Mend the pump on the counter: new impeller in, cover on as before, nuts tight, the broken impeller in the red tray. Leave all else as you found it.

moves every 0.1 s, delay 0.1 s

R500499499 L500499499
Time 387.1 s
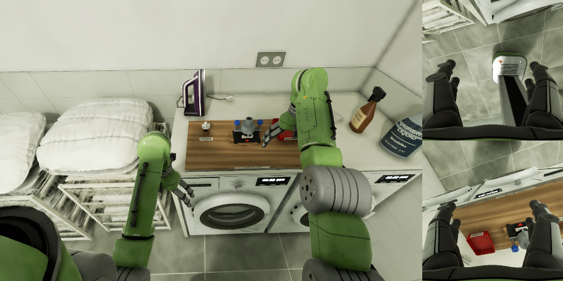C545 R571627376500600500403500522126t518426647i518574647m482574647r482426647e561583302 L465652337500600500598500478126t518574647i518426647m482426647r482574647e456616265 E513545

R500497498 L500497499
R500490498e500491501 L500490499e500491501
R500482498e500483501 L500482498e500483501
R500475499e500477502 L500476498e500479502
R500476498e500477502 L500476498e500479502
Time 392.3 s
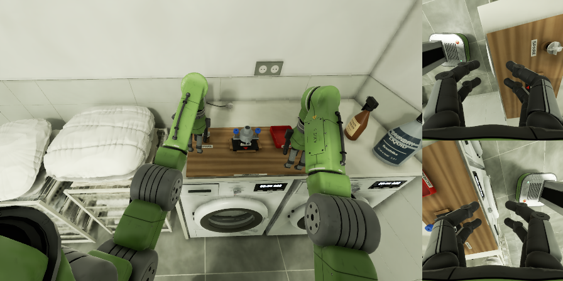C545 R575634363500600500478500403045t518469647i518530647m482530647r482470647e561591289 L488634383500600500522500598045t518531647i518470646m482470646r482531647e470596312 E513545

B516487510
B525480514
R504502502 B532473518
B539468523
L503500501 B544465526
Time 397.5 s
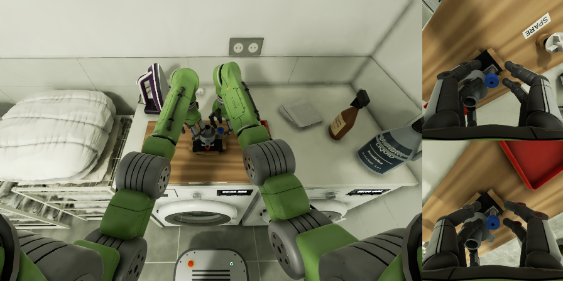C554 R514654382500600500577500437039t518473646i518528646m482528646r482472646e534597307 L480654375500600500423500564040t518528646i518472647m482472647r482528646e463599300 E500554

hold
hold
L500498498
hold
L500499498
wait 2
R503498496500524500500t500502500i500498500m500498500r500502500 L499499500500524500500t500498500i500503500m500503500r500498500
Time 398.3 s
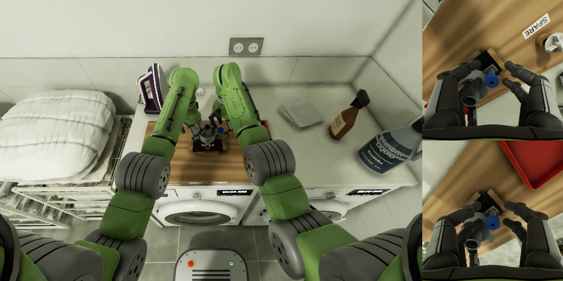C554 R514655382500600500577500437039t518473646i518528646m482528646r482472646e534597307 L480654375500600500423500564040t518528646i518472647m482472647r482528646e463599300 E500554

R505498492500549500500t500501500 L497500502500549500500t500495500i500505500m500505500r500495500
R504499490500558500500t500505499i500492498m500492498r500508498 L497500505500558500500
R502499490500558500500t500503500i500496500m500496500r500504500 L498499507500558500500i500504499m500504499r500496499
R501499490500559500500i500497500m500497500r500503500 L500499508500558500500t500494498i500510497m500510497r500491497
R499499490500559500500t500500501i500501501m500501501r500499501 L502499507501559500500t500499500i500502500m500502500r500498500
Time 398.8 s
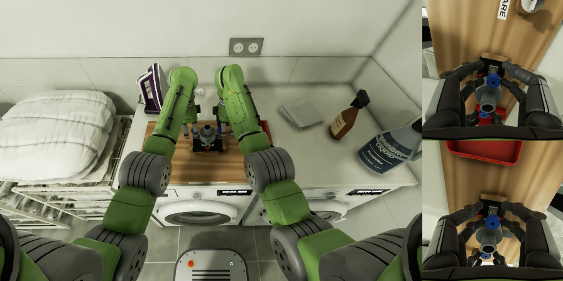C554 R516654379500600500509500400030t518476646i518522645m482522645r482478645e535603305 L479654378500600500491500600031t518523646i518477646m482477646r482523646e463602303 E500554

R497499491500559500500t500504501i500496501m500496501r500504501 L504499506501559500500t500496499i500505499m500505499r500494499
R495499492500554500500 L505499505500555500500t500495499i500507498m500509498r500490498
R496500494499534500500t500505500i500495500m500499500r500505500 L503499503500535500500t500493498i500510497m500511497r500488497
R499500498499508500500t500502499i500498499m500497499r500502499 L500499500501509500500t500493498i500509497m500512496r500488496
R503499502500477500500t500504498i500494497m500492497r500507497 L497499496501477500500t500496499e498503497
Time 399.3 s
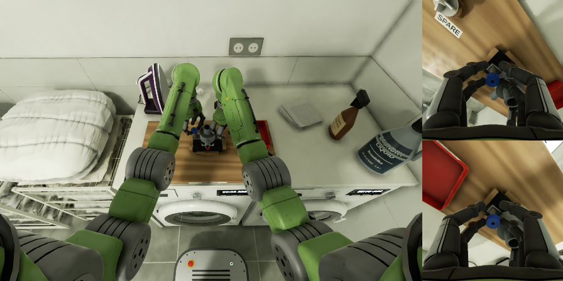C554 R514654375500600500424500435022t518481647i518519647m482521647r482480647e535609303 L481654381500600500576500565013t518516645i518487644m482481646r482519646e464605307 E500554

R504499505500453500500t500507497i500490496m500487496r500512496e501495502 L495499493500453500500m500512496e497501496
R504499506500443500500t500507497i500489496m500486495r500513495 L495499491500443500500i500501500
R503499507500442500500 L497499490500441500500
R500498508500441500500i500497499r500512496 L499499489500440500500
R499498507501441500500 L501499489500441500500r500488496
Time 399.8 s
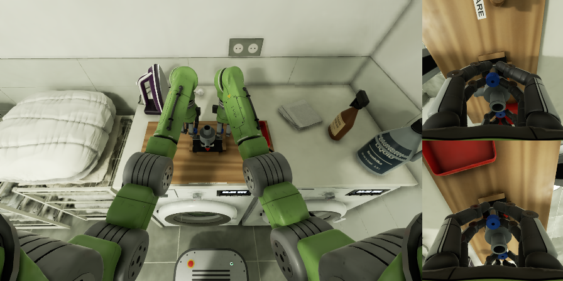C555 R516655378500600500491500400003t518489643i518508642m482520646r482482646e535606304 L479655378500600500509500600004t518512644i518492642m482481646r482520646e463605303 E500554

R497498506501441501500 L502500490500442500500
R496498505500445500500t500500501 L504499491500445500500
R497499503500466500500t500497501i500504501m500491497r500508497 L502499493499466500500t500503501i500496502m500507498r500491498
R500499500501491500500t500492502i500511503m500498499r500501499 L500500496499492500500t500507502i500490503m500501499r500498499
R503498496501522500500t500489503i500515504m500503500r500496500e502498499 L497500500500522500500t500510503i500486504m500496501r500502501
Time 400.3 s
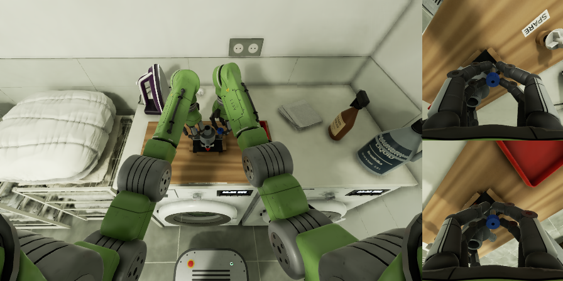C555 R514655382500600499576499435003t518489644i518508642m482520646r482481646e534600308 L481654375500600500424500565005t518513644i518491643m482481646r482520646e463601299 E500554

R505498492500547500500t500491502m500503500e503502496 L495500503500546500500m500496501r500503501e499503504
R504499490500558500500i500507502m500503501r500497501 L496499506500557500500m500496501
R503500490500559500500 L498499508500560500500r500502500
R501500491500558500500m500501500 L500499508500559500500m500499500r500501500
R499500490500559500500 L502499508500559500500i500499500r500500499
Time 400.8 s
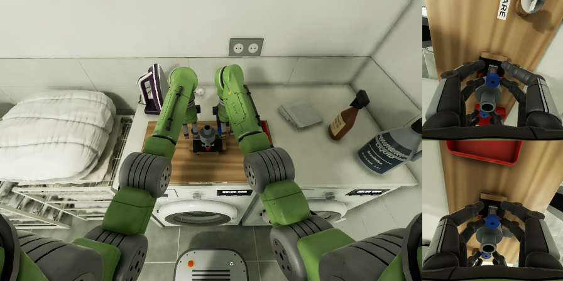C554 R516654379500600500509500400029t518477646i518522646m482523647r482477647e535603305 L479654378500600500491500600028t518523647i518478646m482477647r482523647e463602303 E500554

R496499491500559500500 L504499507500558500500r500499500
R495500491500555500500t500502500i500497500m500497500r500504499 L505499505501555500500t500497500i500503500m500503500r500496500
R497499494500534500500t500504500i500495500m500495500r500506499 L503499502501535500500t500495500i500505500m500505500r500495500
R500499497499508500500 L500499499500509500500m500505500r500495500
R502499502499477500500t500499500i500499500m500499500r500501500 L498499496500477500500t500498499i500503499m500504499r500496499e499503500
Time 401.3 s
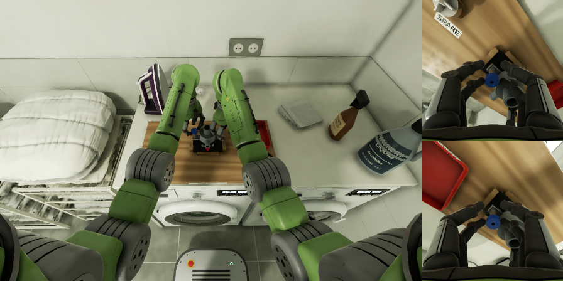C554 R514655375500600501424501435026t518479646i518520647m482522647r482479646e535610302 L481654381500600500576500565024t518520647i518480647m482479647r482521647e464605306 E500554

R504499505500453500500t500502499i500495498m500494498r500505498 L496499493500453500500t500496498i500507498m500508497r500491497
R504499507500443500500t500506498i500491496m500489496r500511496 L496499491500443500500t500493497i500511496m500513495r500487495
R503499507500442500500t500508497i500489495m500487495r500513495 L497499490500441500500r500487495
R501498507501442500500i500492497r500512496 L499499490500441500500
R499498507501441500500t500502499i500496499 L501499490500441500500t500505502i500492503m500502500r500498500
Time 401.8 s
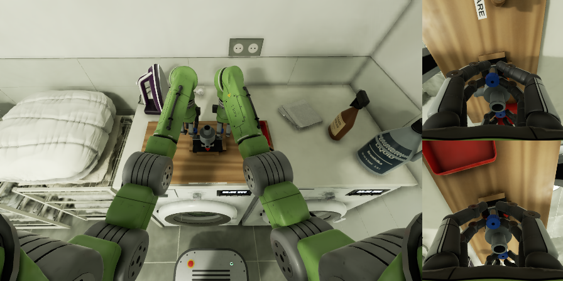C555 R516655378500600499491499400010t518485644i518511643m482520646r482481646e535605304 L479654378500600500508500600006t518512644i518490643m482481646r482519646e463604303 E500554

R497498507500441500500i500499500 L503499490500441500500t500506503m500502501
R496498506500445500500e498483508 L505499491500445500500t500509502i500488503m500499500r500501500e501495498
R498498502501465501500t500498501i500504501m500492497r500508497 L503499494500466500500t500507501i500491501m500497500r500503499
R500498499501491501500t500493502i500510503m500498499r500501499 L501500497500492500500m500496500
R503499496501523500500t500491503i500514504m500503500r500497500 L498499501500523500500m500497500
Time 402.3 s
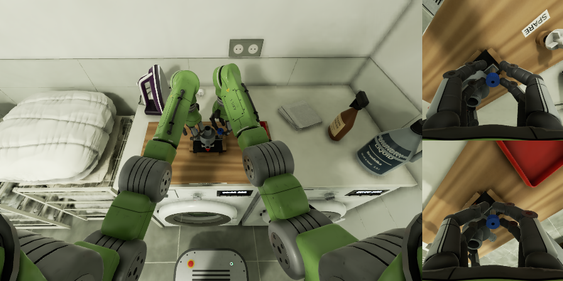C555 R514656382500600500576500435005t518487644i518508642m482520646r482481646e535599307 L481655375500600501424500565024t518520646i518480646m482479647r482522647e463603299 E500554

R505499493500547500500t500492503i500512504m500503501r500497501 L496498504500546500500t500501500m500499500r500501500
R505499491500557500500t500496501m500503501r500497501 L496499506500556500500
R503500490500558500500 L498500508500559500500
R500500490500558500500 L500499508500559501500
R498500490499559500500i500501500 L502499507500558500500
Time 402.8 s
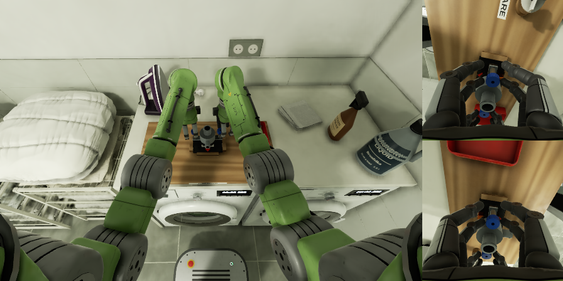C554 R516656379500600501509501400029t518477646i518522647m482523647r482477647e535605305 L479656378500600500491500600029t518523646i518477646m482477647r482523646e463605303 E500554

R497499490499559501500m500500499 L503499506500558500500
R496499491500554500500t500502501i500496500m500496500r500503500 L504499506501555500500t500498500i500502500m500503500r500498500
R497499494500534500500t500504501i500495500m500495500r500505500 L504499503501535500500t500495500i500504500m500506500r500496500
R499499498500509500500t500505500r500505500 L501499499500509500500
R502499502500477500500t500502499i500497499m500497499r500503499 L498499495500477500500i500504500m500500499r500496500
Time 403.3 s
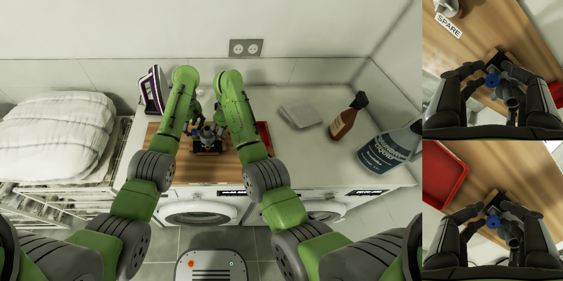C554 R514656375500600500424500435025t518479647i518520647m482521647r482479647e535611302 L481655382500600500576500565026t518521646i518479646m482478647r482522646e464608307 E500554

R504499505500453500500t500504498i500493497m500492497r500507497 L496499493501453500500t500499499i500503499m500505498r500497499
R504499507500443500500t500501500i500499500m500496500r500503500 L496499491501443500500t500496498i500507497m500510496r500492497
R503499508500441500500m500496500r500503500 L497499490500441500500t500493497i500510496m500515495r500488496
R501499507500442500500t500499501m500495500r500503500 L499499490500441500500i500509497r500488496
R499499507501441500500r500504499 L501499490500441500500
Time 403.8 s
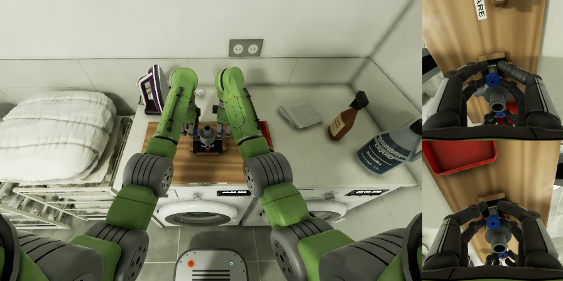C554 R516656379500600500492500400017t518483646i518516646m482521647r482480647e535606305 L479655378500600500509500600011t518514645i518487644m482481646r482520646e463606303 E500554

R497499507501441500500m500494498 L503499491500442500500i500502500
R495499505501445500500t500497500i500503500m500497498r500502499 L504499492500445499500m500512496
R497500502501466500500t500494500i500506500m500500498r500499499 L503499494500466499500t500503501i500496501m500508497r500492497
R499499500500488500500t500495500m500501498r500499499 L501499496499488500500t500508502i500490502m500501499r500498499
Rm500501499r500499499 Lt500511503i500486503m500496500r500502500
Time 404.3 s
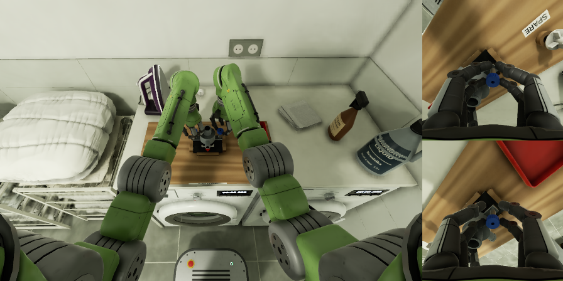C555 R514656382500600500576500435023t518480647i518519647m482520647r482479647e534600307 L481655375500600501424500565004t518511643i518491643m482482646r482520646e463602299 E500554

R500499498m500501499r500499499 Lt500509502i500489503m500495500r500502500
Rm500501500r500499500 Lm500496501
Lr500501501
R501499498501504500500m500501501 L499499499500505500500
R503500496500524500500m500501501e501501499 L497499502500525500500
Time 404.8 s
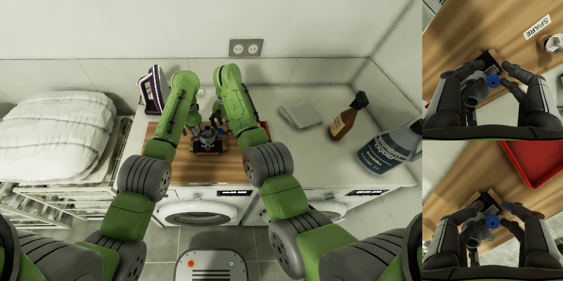C554 R514656382500600500577500437030t518477647i518523647m482522646r482478646e534600308 L481655374500600500423500564029t518523646i518478646m482477647r482523646e463601299 E500554

R504500493500546500500e502505497 L496499504500546500500m500501500r500499500e500503505
R504499492500557500500 L496500506500556500500
R503499490500559500500 L498498507501558500500
R501499490500559500500 L500499507501559500500
R498500489499558500500 L502499507500559500500
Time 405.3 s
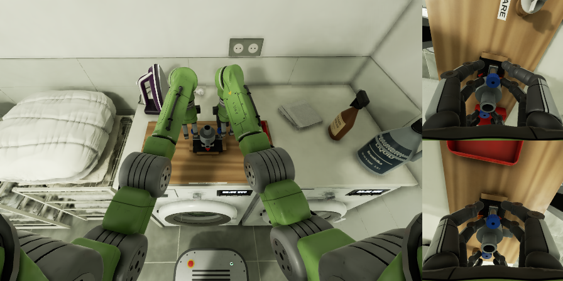C554 R516655379500600501509501400030t518477647i518523647m482523647r482477646e535603304 L479654377500600500491500600029t518523646i518478646m482477647r482523647e463603302 E500554

R496499490499559500500 L503499506500558500500
R495499492500555500500t500503500i500497500m500497500r500502500 L504499506500555500500t500498500i500502500m500503499r500496499
R497499495500534500500t500505500i500495500m500495500r500504500 L503500503500535500500t500496500i500505500m500505499r500495499
R500500498500508500500t500505500m500495500r500504500e499500502 L501499499501509500500t500496500m500505500r500495500e501508503
R502499501500478500500t500501499i500498499m500498499r500502499 L498499495501478500500t500501500i500501500m500501500r500498500
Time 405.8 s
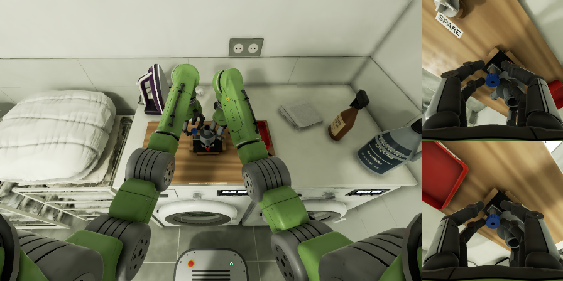C554 R514655375500600500424500435025t518480647i518521647m482521647r482479646e535610302 L480654381500600499576501565026t518521646i518479646m482479646r482521647e464605307 E500554

R504499504500453500500t500503498i500494497m500493497r500506498 L496499492500453500500t500498499i500504498m500505498r500493498
R504499507500443500500t500506497i500490496m500488496r500511496 L496499491500442500500t500494498i500509497m500510497r500488496
R503499508500441500500t500507498i500490497m500487496r500512496 L497499490500441500500t500492498i500511496m500512496r500486495
R501498508500441500500i500493498 L498499490500441500500t500495498i500508497
R499498507501442500500 L500500490500441500500
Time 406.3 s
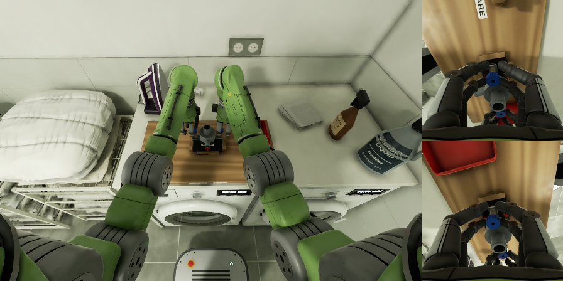C554 R515654378500600500492499400008t518487644i518511643m482520646r482481646e535604304 L479653378500600500508500600010t518515645i518489644m482482646r482520647e463604303 E500554

R497499506501441500500 L502499490500441500500i500501500
R496498505501445500500t500490503i500513504m500501500r500498501 L503499490500445500500
R497498503501466500500t500488503i500515504m500504500r500496501 L501499493499466500500t500502501i500496502m500506498r500490497
R499499499501491500500m500504500r500496501 L499499496499492500500t500507502i500490503m500499500r500497499
R502499495500522500500m500503500 L496500499500523500500t500509503i500486504m500495501r500502500
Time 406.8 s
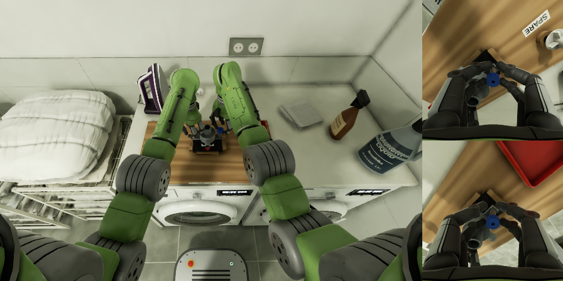C555 R514654382500600500576500435019t518481646i518516646m482521647r482479647e534598307 L481653374500600501424500565005t518513644i518492643m482482646r482520647e463600298 E500554

R504499492500547500500m500501500r500499500e502507497 L494500502500547500500t500508502i500488503m500495501r500503500e499503503
R504499490500557500500 L495499505500557500500
R502499490500559500500i500501500m500499500 L498499508500559500500
R501500490500559500500 L501499509500559500500i500499500
R499501491500558500500 L502500508500559501500
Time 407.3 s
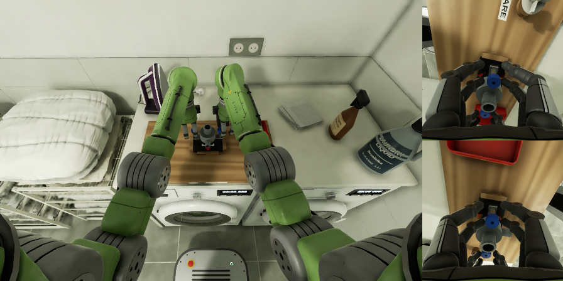C554 R516654379500600500509500400029t518477647i518522646m482524646r482477647e536602305 L479654377500600500491500600029t518523646i518477647m482477647r482524647e463601302 E500554

R497500491500558500500 L504499507501559500500
R496499491499555500500t500503500i500497500m500498500r500503500 L505499505501555500500t500498500i500503500m500503500r500497500
R496499494500535500500t500505500i500495500m500495500r500505500 L503499502500535500500t500495500i500505500m500506500r500494500
R499499498500508500500t500505500r500505500 L500499499500509500500
R502499501500477500500t500501499i500498499m500498499r500502499 L497499496501477500500t500499500i500502499m500503499r500497499e499506500
